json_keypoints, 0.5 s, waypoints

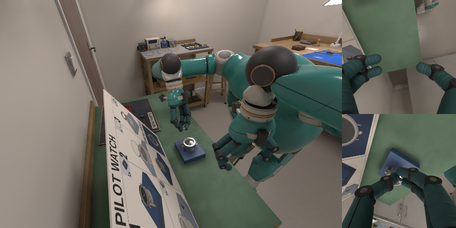R 438 14 87, -1 36 -93, -82 -53 -20, 0, tips 0 -8 146, 12 4 144, -12 11 147. L 389 266 147, 0 1 -100, -96 29 0, 56, tips 0 37 134, 12 -36 136, -12 -36 136. Base. Camera 622 446 479, -26 -78 -57, -93 35 -5
{"right": {"points": [439.2, -29.5, 199.1, 446.5, 19.5, 89.3, 430.0, 8.9, 85.3], "thumb": [0.0, -7.8, 145.6], "index": [11.5, 3.7, 144.5], "middle": [-11.5, 10.8, 147.0]}, "left": {"points": [388.9, 265.4, 267.2, 352.3, 277.3, 147.4, 425.1, 255.0, 147.1], "thumb": [0.0, 37.2, 134.4], "index": [11.5, -36.0, 135.8], "middle": [-11.5, -36.0, 136.0]}, "base": [0.0, 0.0, 0.000]}

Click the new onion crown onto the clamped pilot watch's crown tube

{"right": {"points": [436.9, -24.3, 159.1, 444.1, 24.7, 49.3, 427.7, 14.1, 45.3], "thumb": [0.0, -2.1, 143.2], "index": [11.5, 2.6, 144.6], "middle": [-11.5, 0.6, 142.6]}, "left": {"points": [389.2, 264.5, 267.9, 352.6, 276.4, 148.0, 425.4, 254.2, 147.7], "thumb": [0.0, 37.3, 134.3], "index": [11.5, -35.9, 135.8], "middle": [-11.5, -35.8, 136.4]}, "base": [0.2, -0.8, 0.001]}
